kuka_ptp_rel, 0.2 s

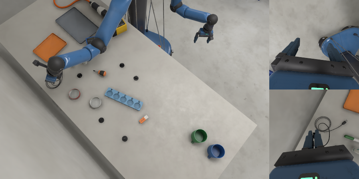R joints 70 52 78 -27 -110 -133, 206 -848 959, -30 -40 -86, -76 65 -4, 10. L joints 9 -2 116 4 -111 136, 419 257 680, 7 -5 -100, -59 -81 0, 94. Torso joints 506. Base. Camera 827 -689 1934, -28 20 -94, 57 82 0

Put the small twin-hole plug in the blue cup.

R: PTP_REL {A1 -3.01, A2 -1.00, A3 5.43, A4 1.30, A5 -1.04, A6 -9.36}
R: GRIP(0.0)
